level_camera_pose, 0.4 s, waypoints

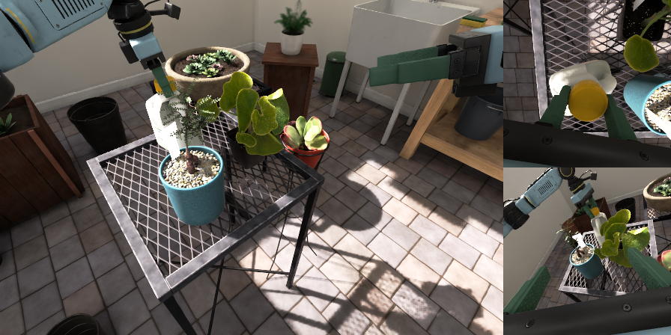R 177 140 332, -86 34 38, 46 22 86, 110. L -203 276 553, 17 98 9, 45 1 -89, 46. Camera 497, 0 70 71, 100 0 0
R544535333414534538546522586110 L449569388517598509545501411046

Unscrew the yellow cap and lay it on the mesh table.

L448569386518598504517500402036
